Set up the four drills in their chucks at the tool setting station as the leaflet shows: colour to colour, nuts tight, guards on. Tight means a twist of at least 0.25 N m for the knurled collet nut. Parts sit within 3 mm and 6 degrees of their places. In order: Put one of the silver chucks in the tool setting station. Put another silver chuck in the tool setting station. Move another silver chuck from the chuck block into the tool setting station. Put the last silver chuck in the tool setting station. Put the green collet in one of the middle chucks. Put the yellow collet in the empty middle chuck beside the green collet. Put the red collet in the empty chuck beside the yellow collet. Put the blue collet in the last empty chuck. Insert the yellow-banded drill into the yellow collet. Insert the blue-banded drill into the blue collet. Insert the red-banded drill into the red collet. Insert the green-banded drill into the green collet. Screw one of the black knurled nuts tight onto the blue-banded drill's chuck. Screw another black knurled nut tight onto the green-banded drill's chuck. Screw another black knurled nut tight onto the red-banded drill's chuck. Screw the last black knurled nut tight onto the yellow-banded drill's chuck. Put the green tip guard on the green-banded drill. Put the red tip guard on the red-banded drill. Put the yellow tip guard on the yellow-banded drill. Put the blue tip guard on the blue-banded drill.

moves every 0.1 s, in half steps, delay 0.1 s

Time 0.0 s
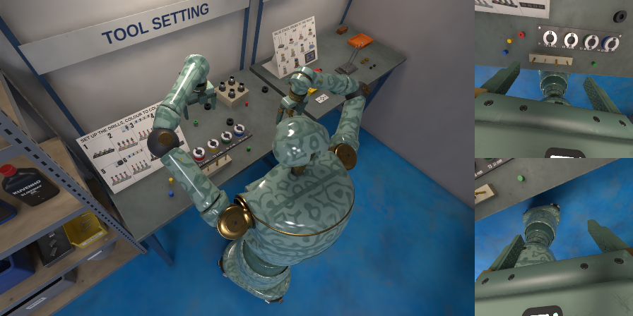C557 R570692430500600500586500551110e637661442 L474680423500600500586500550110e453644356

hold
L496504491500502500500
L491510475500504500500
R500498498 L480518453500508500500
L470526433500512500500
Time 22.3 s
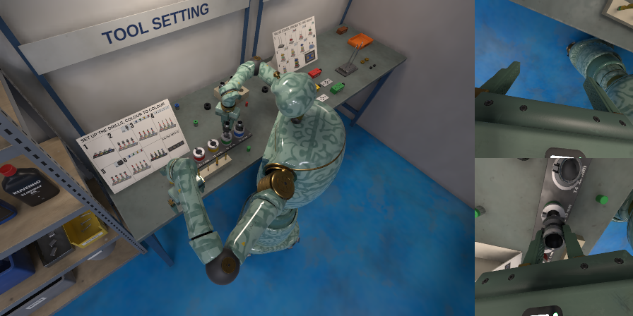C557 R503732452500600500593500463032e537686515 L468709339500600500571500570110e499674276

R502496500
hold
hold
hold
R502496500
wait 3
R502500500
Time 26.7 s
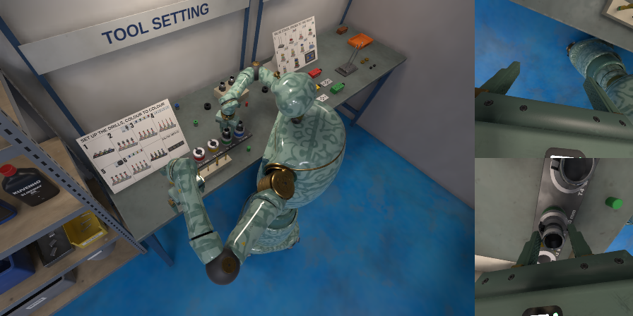C557 R503746452500600500592500461047e538693515 L468709338500600500571500570110e500674276

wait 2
R500488500
R500476500
R502466500
R501458506500502500509
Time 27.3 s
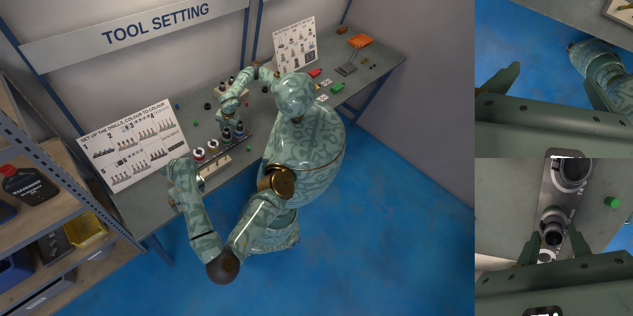C557 R503743452500600500592500461047e538692515 L468709339500600500571500570110e500674276

R498460539
R494468579500504500500
R494478608500506500500
R493486622500508500500
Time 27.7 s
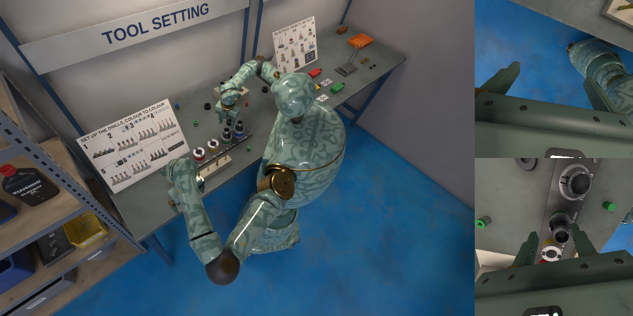C557 R502735461500600500592500460056e543686519 L468709338500600500571500570110e500674276

R491492626502508500500
R492496628502508500500
R492498628502510500500
R490498629502510500500
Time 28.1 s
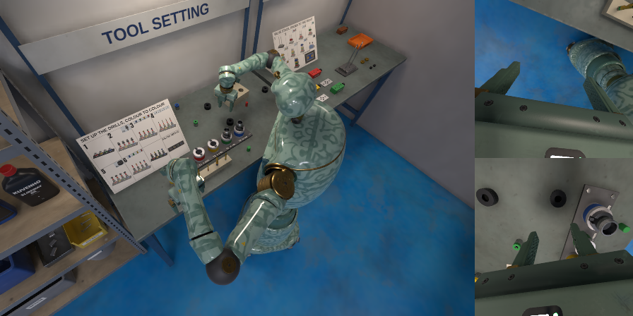C557 R500733488500600500589500454056e560683528 L468709338500600500571500570110e500674276

R490500629502508500500
R490502629502508500500
R492502628502508502500
R492504628502508502500
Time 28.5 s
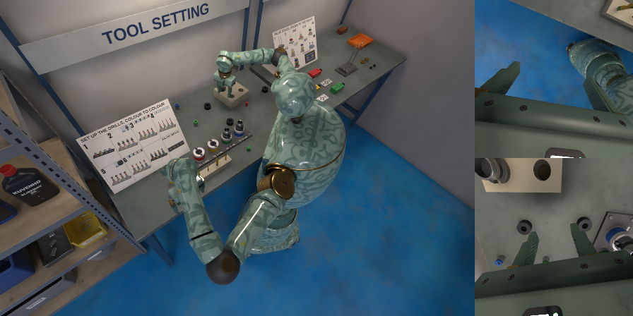C557 R498733516500600500586499448056e568681530 L468709338500600500571500570110e500674276

R492508620502508500500
R491512606502506500500
R493518575502504500500
R497522544
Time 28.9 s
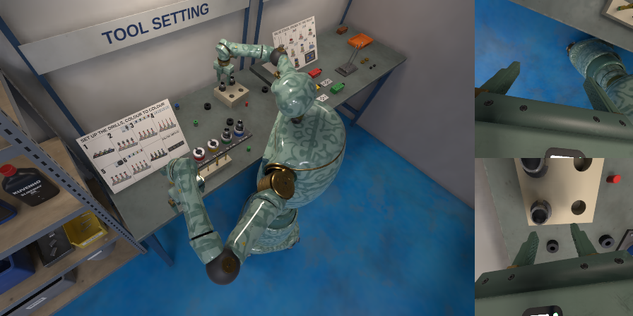C557 R496735542500600499583499444056e567681529 L468709339500600500571500570110e500674276

R498516519
hold
hold
hold
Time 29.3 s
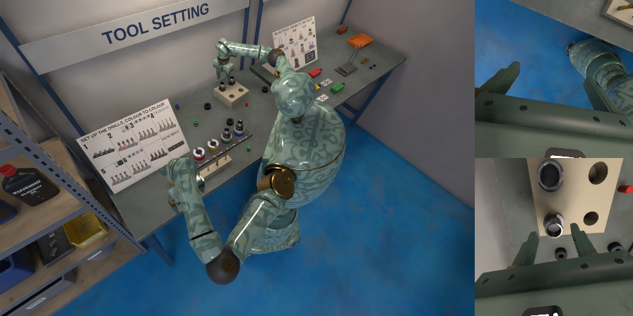C557 R496738548500600499582499443056e565682529 L468709339500600500571500570110e500674276

hold
hold
R498518498500500502500
R495538495
R497546495
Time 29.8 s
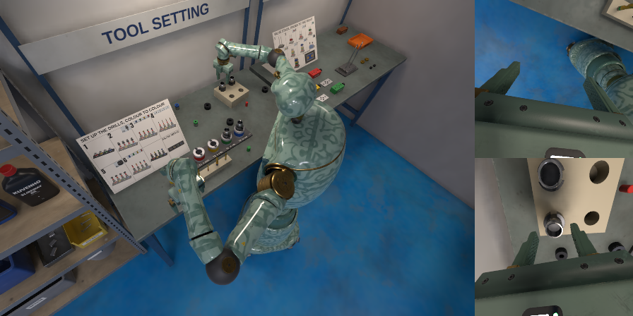C557 R495740548500600500582500443056e565683529 L468709338500600500571500570110e500674276

R500542498
R502526500
R502508500500500500460
R500500500500502500460
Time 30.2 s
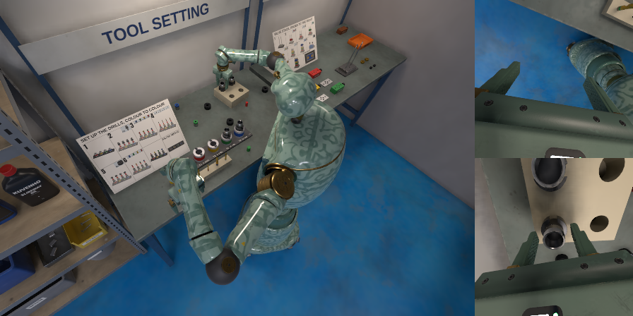C557 R495748547500600500582500443056e564687529 L468709339500600500571500570110e500674276

R500498500500500500460
R500498500500500500490
R500498500500500500490
R500498500500500502490
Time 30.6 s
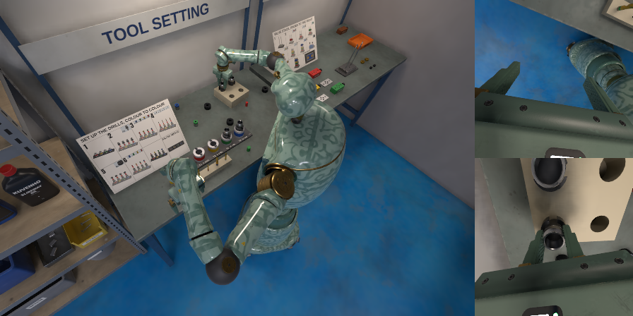C557 R495748548500600500582500443032e564687529 L468709339500600500571500570110e500674276

hold
hold
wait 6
R500486498
R500470498
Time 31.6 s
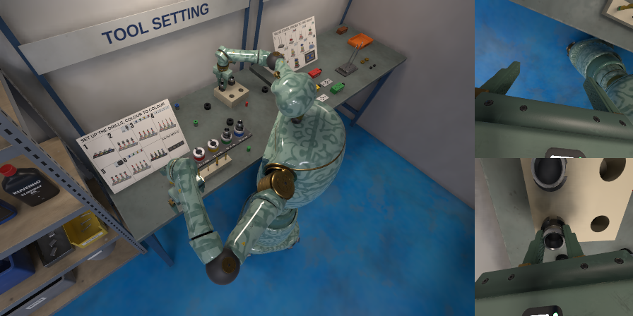C557 R495748548499600500582500443032e564687529 L468709339500600500571500570110e500674276

R502452500
R502438500
R502434500
R500438492500498500500
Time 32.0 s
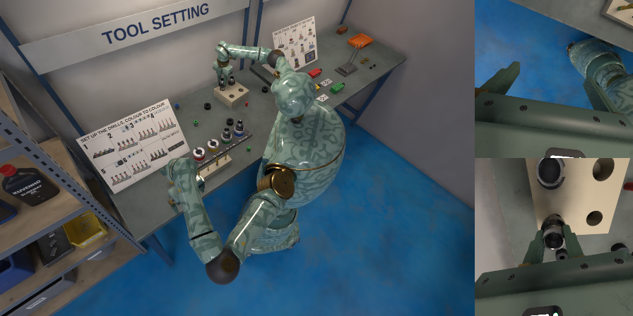C557 R495739547499600500582501443032e565683529 L468709339500600500571500570110e500674276

R496452460502488500500
R492464422502476500500
R490480394500464498500
R489490378498458498500
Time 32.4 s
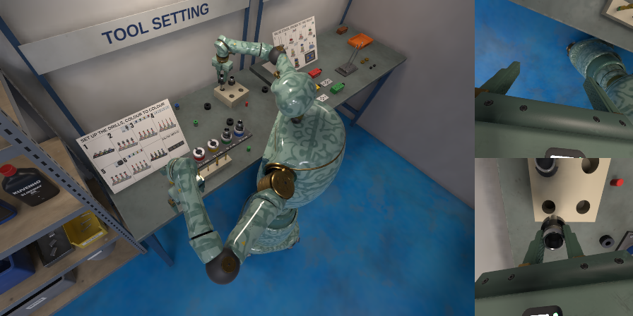C557 R494729539499600501587501451032e565679529 L468709339500600500571500570110e499674276

R487496370498452500500
R489498368498450500500
R489498369500448500500
R489498369500446500500
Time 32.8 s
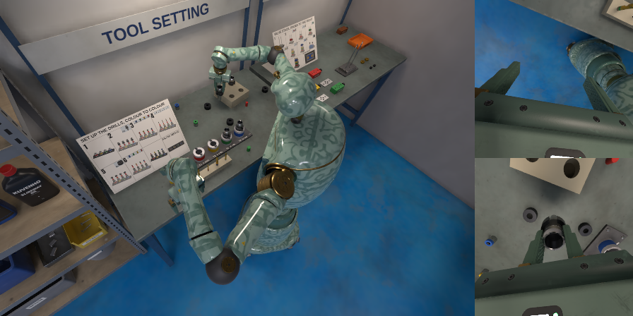C557 R491729512499600501599501483032e561678528 L468709339500600500571500570110e499674276

R487498368500446498500
R489498368500446498500
R489498369498446500500
R489496369498448500500e428504456
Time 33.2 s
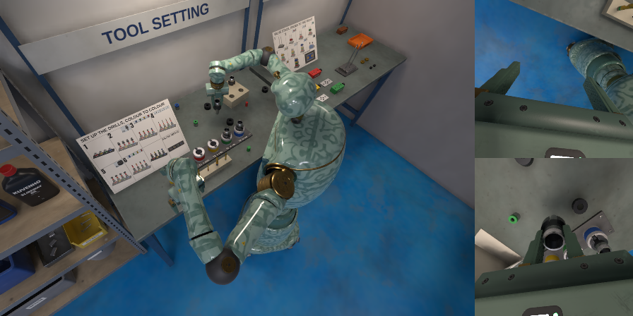C557 R489729483500600501597500524032e549677522 L468709339500600500571500570110e499674276

R489496369500450500500
R489498369500452500500
R489500376498458500500
R491504389498464500500
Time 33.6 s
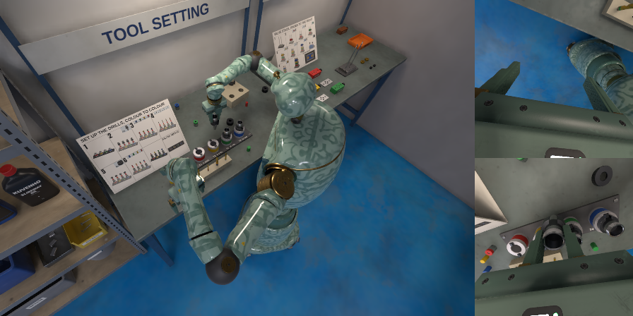C557 R486729455499600501581500558032e532676510 L468709339500600500571500570110e499674276

R495512426500476500500
R498520460500488500500
R499514484
hold
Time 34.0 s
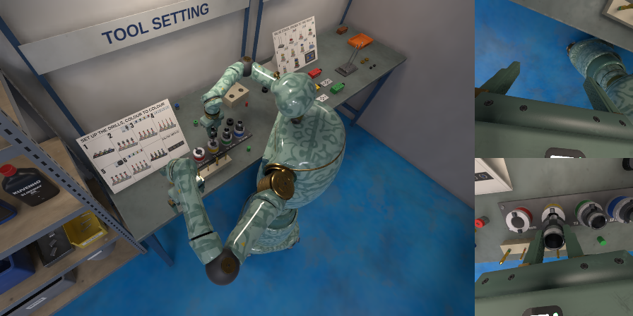C557 R485732438500600501569500572032e522677499 L468709338500600500571500570110e499674276

hold
hold
R502500500
R502504500
R504508499
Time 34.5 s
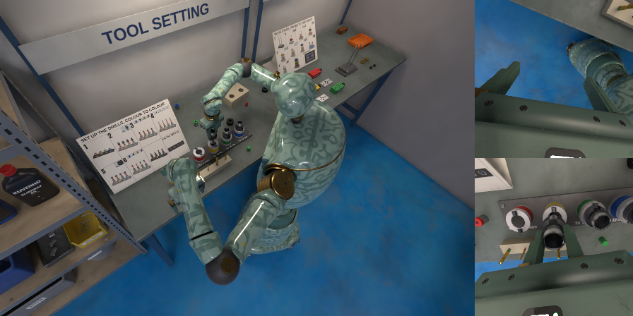C557 R484733438499600501569500573032e522678499 L468709338500600500571500570110e500674276

R504508499
R504506499498498498500
R502506500
R502508500
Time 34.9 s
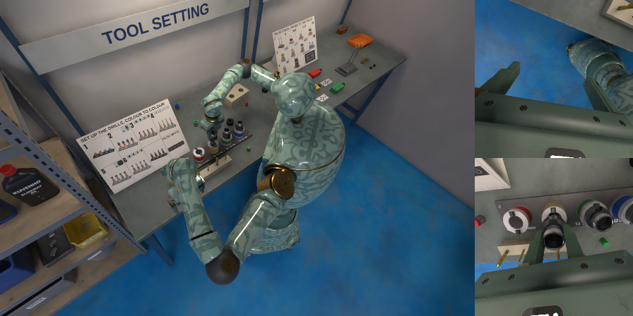C557 R485735438500600500568500573032e522680499 L468709338500600500571500570110e499674276

R502508498
R502508498
R502508500
R502506500
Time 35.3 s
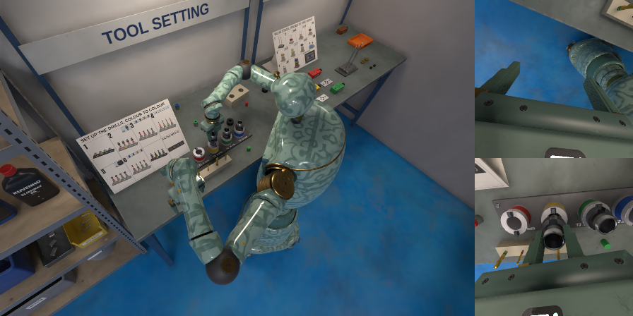C557 R485738438500600499568500573032e522681499 L468709338500600500571500570110e499674276

R502506500
R502508500
R502508500
R502508500
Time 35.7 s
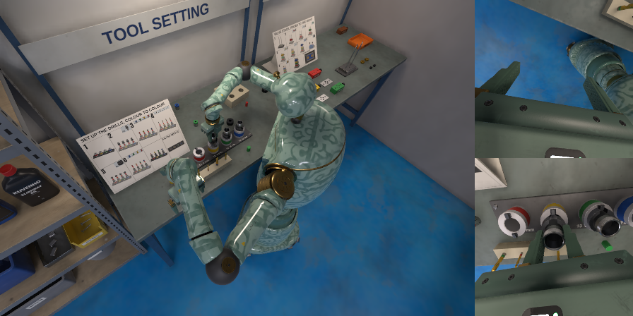C557 R485740438500600499568500573032e522683499 L468709339500600500571500570110e499674276

R502508500
R502506500
R502506500
R500508500
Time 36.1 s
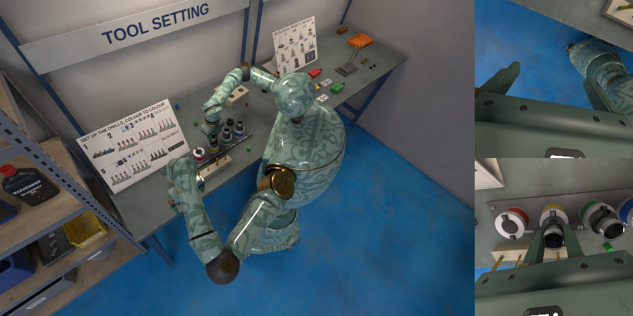C557 R485743438500600499568500573032e522684499 L468709339500600500571500570110e499674276

R500508500
R502506500e502514502
R502506500e502514502
R502506500
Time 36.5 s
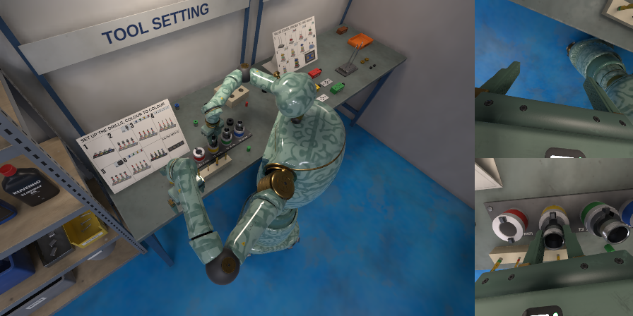C557 R485745438500600500568500573032e522686499 L468709339500600500571500570110e500674276

R502504500
R502506500
R500496500
hold
hold
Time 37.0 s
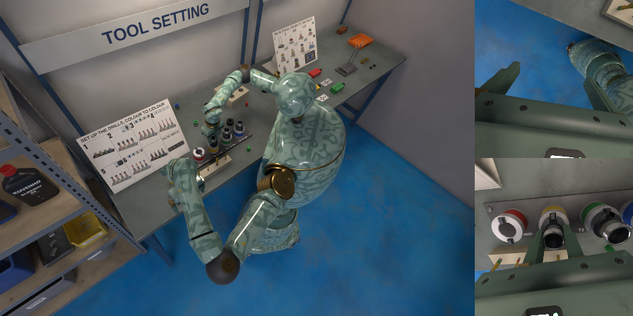C557 R485746438500600500568500573032e522687499 L468709339500600500571500570110e500674276

hold
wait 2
R502500500500500500514
hold
hold
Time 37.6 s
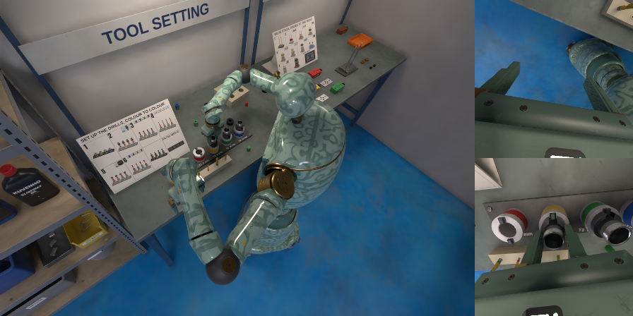C557 R485746438500600500568500573046e522687499 L468709339500600500571500570110e500674276

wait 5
R502500500
hold
hold
R502488500
R502476500
R500462500
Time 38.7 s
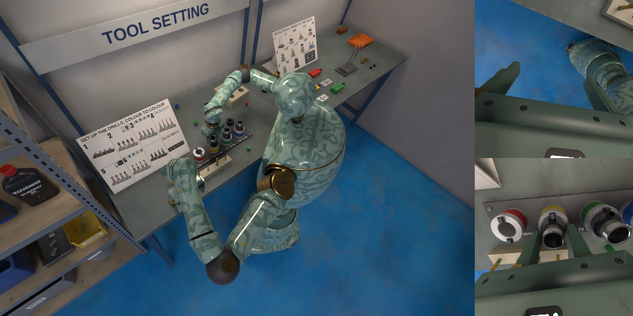C557 R485745438500600499568500573046e522686499 L468709339500600500571500570110e500674276

R501456506500502500510
R507460535500508500500
R515470570500516500500
R520480598500522500500
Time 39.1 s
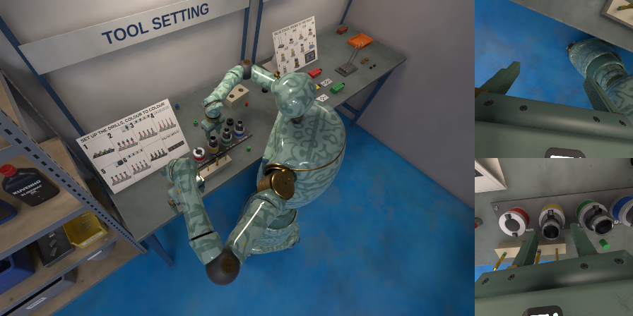C557 R486737441500600500570500571056e524681502 L468709338500600500571500570110e500674276

R523488612500526500500
R524494616500530500500
R524496616500532500500e581504557
R524496617502532500500e582506550
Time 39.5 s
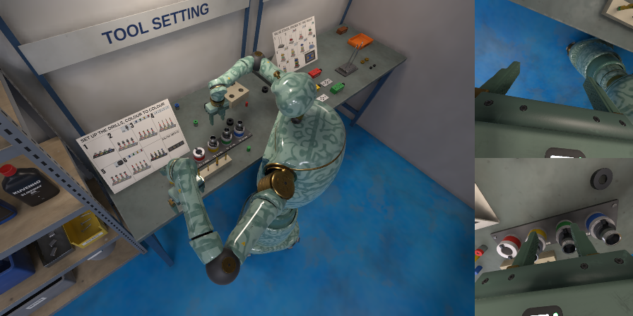C557 R490734464499600499582501557056e540679517 L468709339500600500571500570110e500674276

R525498619502534498500
R522498618502536498500
R522498618502536500500
R524500617502536500500
